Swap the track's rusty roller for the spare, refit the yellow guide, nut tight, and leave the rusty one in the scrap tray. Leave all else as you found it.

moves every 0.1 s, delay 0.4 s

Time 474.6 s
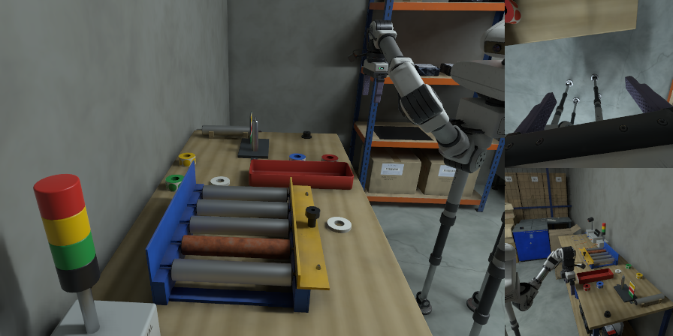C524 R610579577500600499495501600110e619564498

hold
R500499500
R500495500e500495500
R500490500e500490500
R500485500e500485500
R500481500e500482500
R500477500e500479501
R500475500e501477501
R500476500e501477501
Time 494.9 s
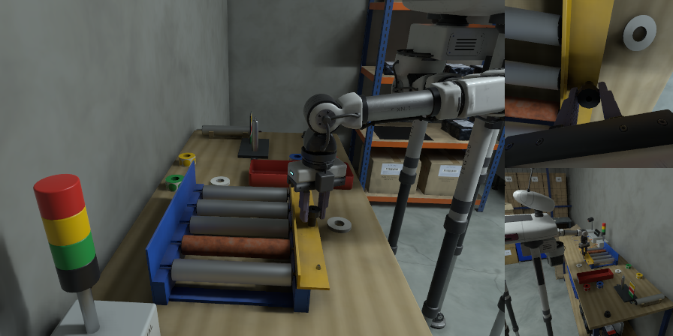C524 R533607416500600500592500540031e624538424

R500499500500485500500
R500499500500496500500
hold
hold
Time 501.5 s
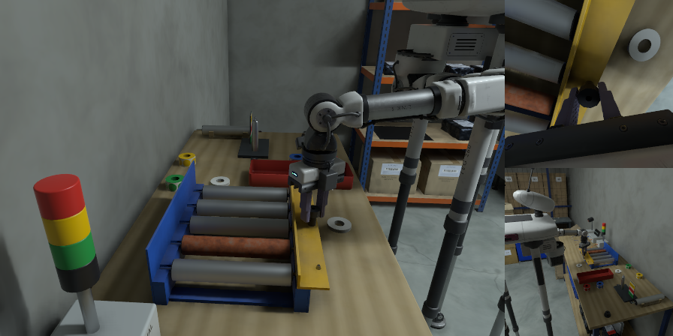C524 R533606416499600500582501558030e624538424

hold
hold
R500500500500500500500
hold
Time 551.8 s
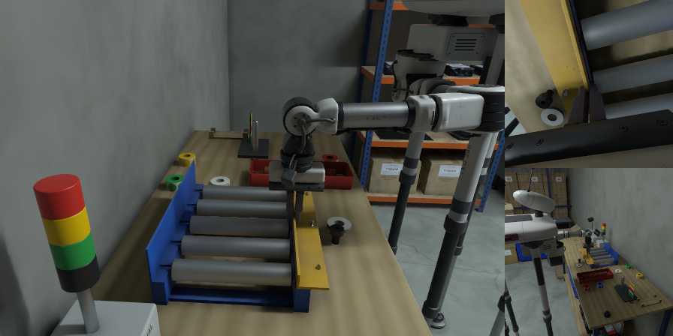C524 R523609417500600499400500507005e614547423

R500498500
R503487500500497500500
R506478501500493500521
R511482502500488500500
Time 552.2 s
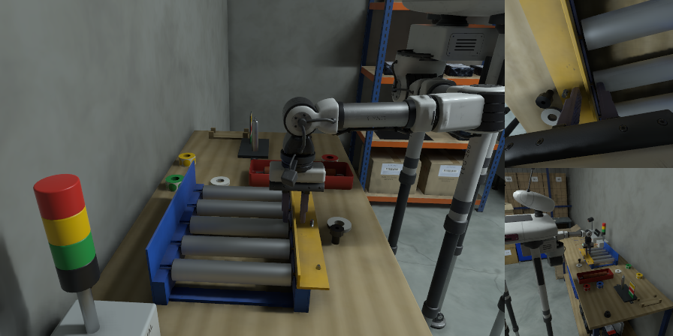C524 R523609417500600499400501507026e614547423

R516493503501483500500
R518499503501481500500
R518500503500481500500
R518500503500481500500
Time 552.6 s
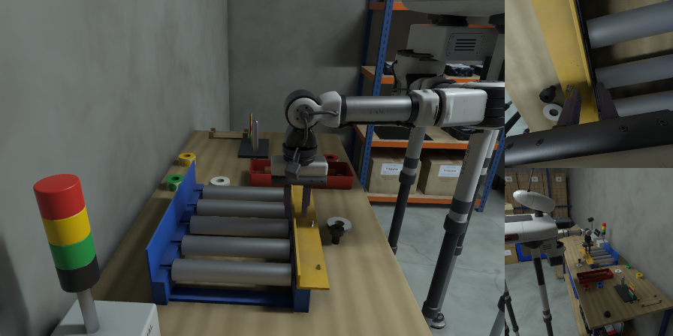C524 R524605417501600499400501504026e615545423

R518500503500480500500
R518500503500480500500
R518500503500481500500
R518500503500481500500
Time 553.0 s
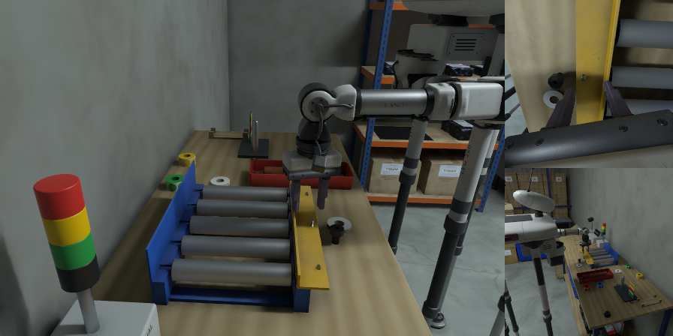C524 R532602418501600500403500476047e622542424

R518501503501481500500
R518503503501481500500
R517506502500482499500
R512514502500486499500
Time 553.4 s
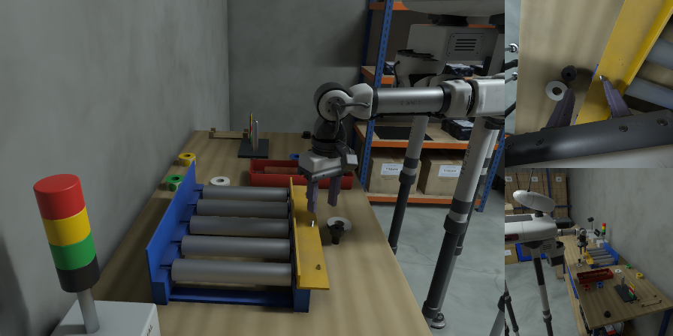C524 R540602420500600499414500448047e630541424

R507521501500492500500
R503516501
hold
R500500500500500500500
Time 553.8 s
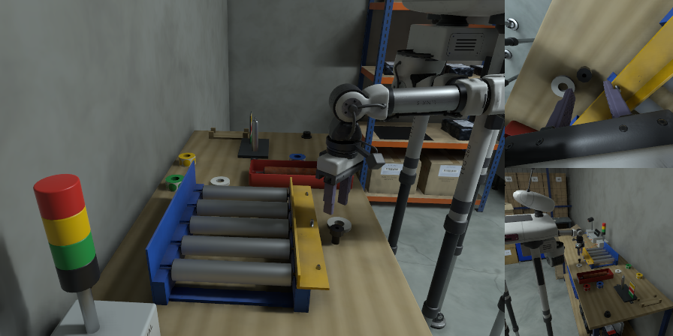C524 R547603421501600500432500426047e638540426

hold
R500500500500499500500
R500505500500495500500
R500511500500491500500
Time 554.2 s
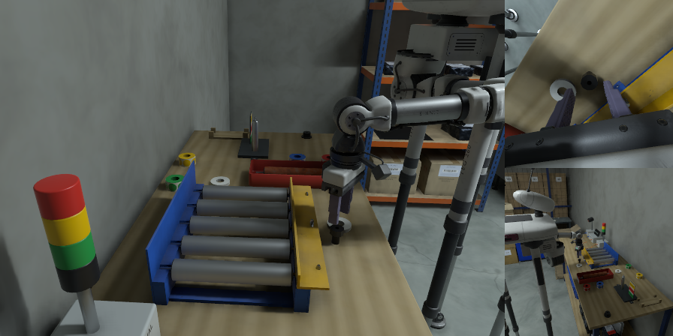C524 R549609421501600500438500422047e639542426

R499516500500488500500
R499519500500487500500
R500522500500491500500
R500522500500497500491
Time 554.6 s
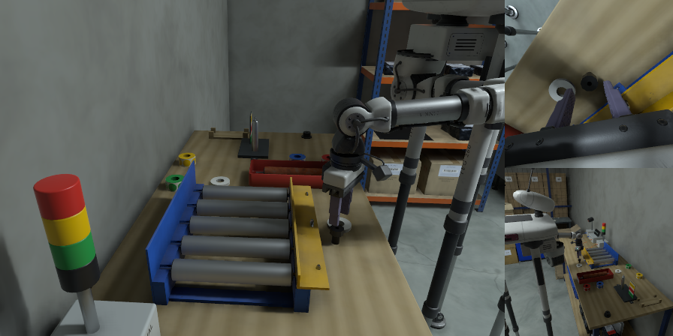C524 R549611421501600500442500419047e639542426

R500516500
R500509500
R500504500
hold
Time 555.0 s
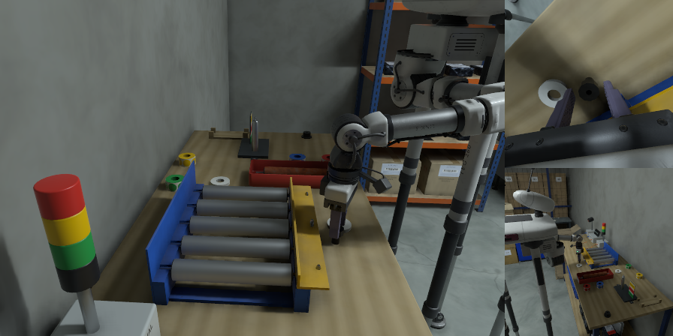C524 R549619421501600500455501411047e638545425

hold
R500499500500499500462
hold
R500500500500500500500
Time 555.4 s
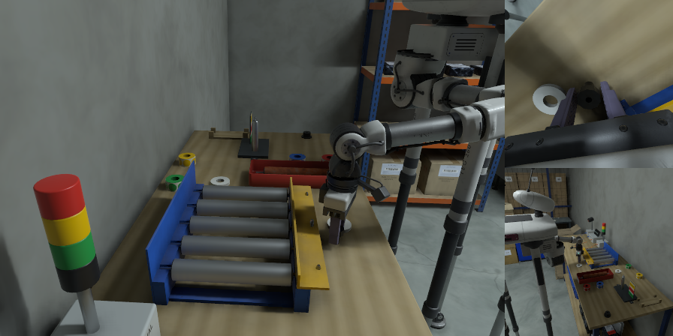C524 R549623421501600500454501411038e638548425

hold
hold
hold
R500494500
R500486500e503496501
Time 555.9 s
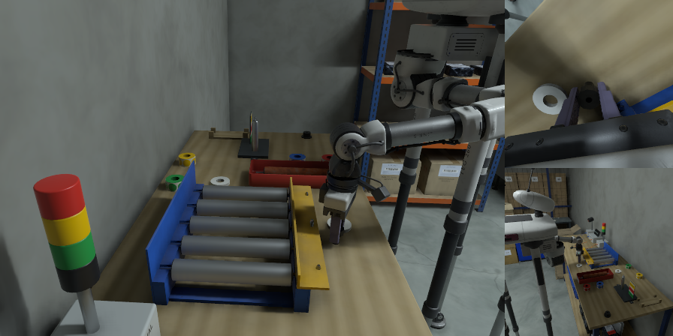C524 R549623421501600500455501411029e638548425

R500475500e504490502
R500466500e503484503
R498461499500496500500e500481503
R497463499500491500500
R495473498500487500500
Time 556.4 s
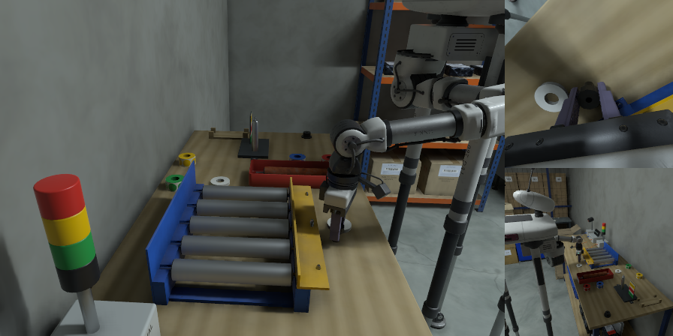C524 R549620421500600500455500411029e638547425

R493484498500484500500
R492492498500482500500
R493495498500482500500
R493497498500482500500
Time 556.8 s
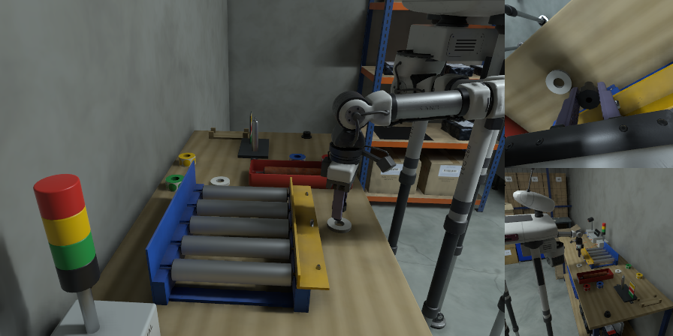C524 R549605421500600500461500408029e639539426

R493498498500482500500
R493498498500482500500
R493499498500482500500
R492499497500482500500
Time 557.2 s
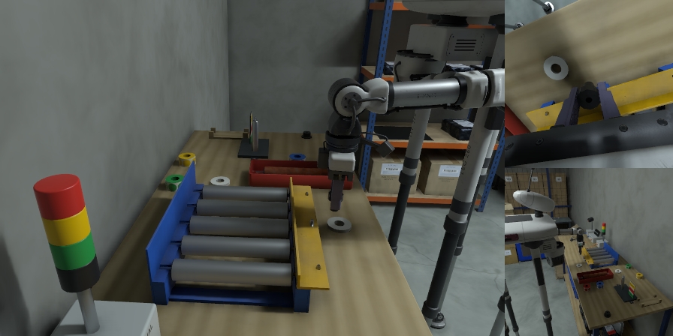C524 R546600420500600500485500401029e636536426

R492500497500482500500
R493500498500482500500
R493500498500482500500
R493500498500482500500
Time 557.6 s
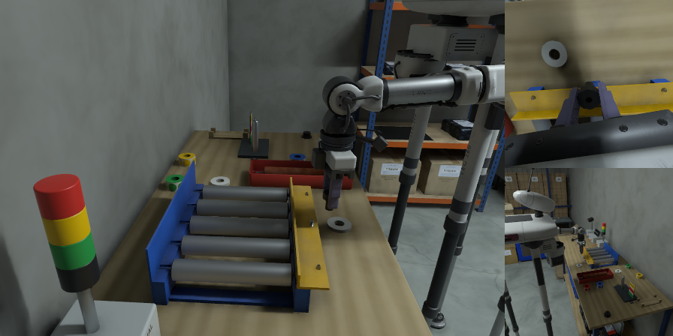C524 R542599419500600500512500401029e633534426

R493500498500483500500
R493500498500483500500
R493500497500482500500
R493500497500482500500
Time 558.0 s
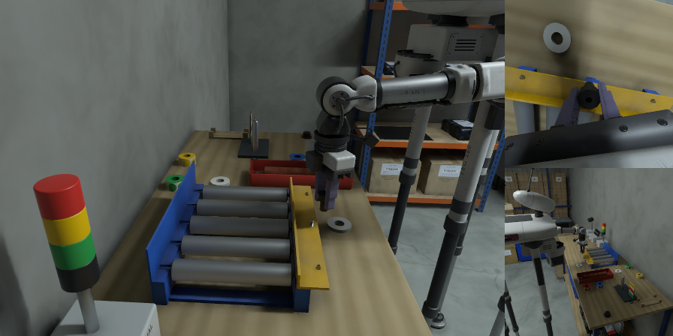C524 R539599418500600500539500408029e629533426

R493501498500483500500
R494505499500485500500
R495508499500488500500
R497506499500493500500
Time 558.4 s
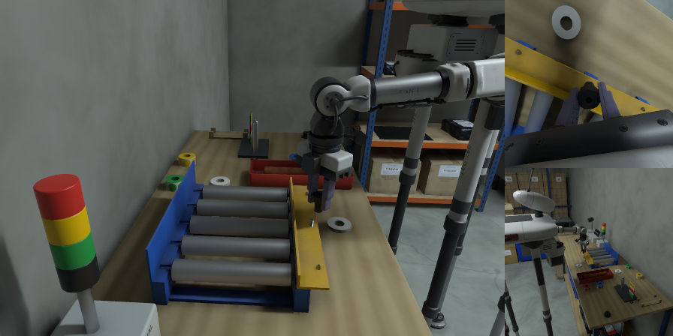C524 R536599417500600501562500421029e626532426

hold
hold
hold
hold
